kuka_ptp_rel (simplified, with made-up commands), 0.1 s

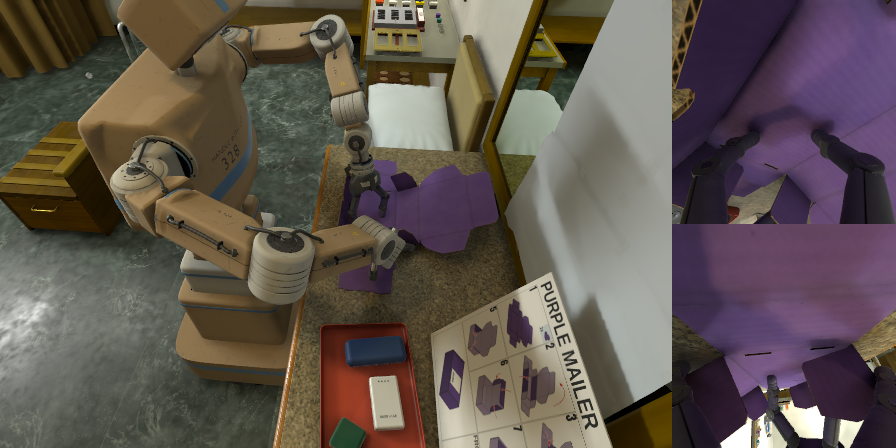R joints 94 32 -113 83 -32 31 -21, 451 -101 15, -6 68 -73, -99 6 13, 126, tips 0 -102 126, 0 102 129. L joints 108 -7 -119 82 -47 6 42, 443 -31 19, 20 -25 -95, 77 64 0, 59, tips 0 40 146, 0 -36 147. Torso joints 377. Base. Camera 411 -737 785, -6 66 -75, 100 9 0

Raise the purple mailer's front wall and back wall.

R: PTP_REL {A1 0.07, A2 0.39, A3 0.15, A4 0.74, A5 0.10, A6 -0.61, A7 0.10}
R: SET_thumb({thumb_x 0.0, thumb_y 6.3, thumb_z 4.8})
R: SET_index({index_x 0.0, index_y 1.1, index_z -0.3})
L: GRIP(60.4)
